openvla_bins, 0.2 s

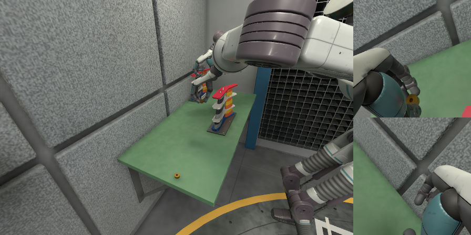R 190 -301 1119, 9 87 49, -99 2 15, 31, tips 24 22 136, 24 94 138, 9 54 93. L 146 -104 900, 8 87 50, 96 8 -29, 15, tips 22 -41 153, 34 -76 154, 9 -77 154. Base. Camera 1422, -8 -87 -49

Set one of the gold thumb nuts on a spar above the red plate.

128 128 128 128 128 128 67 128 128 128 128 128 128 128 128 128 159 97 138 125 107 116 1 128 128 128 128 128 128 128 128 128 128 128 128
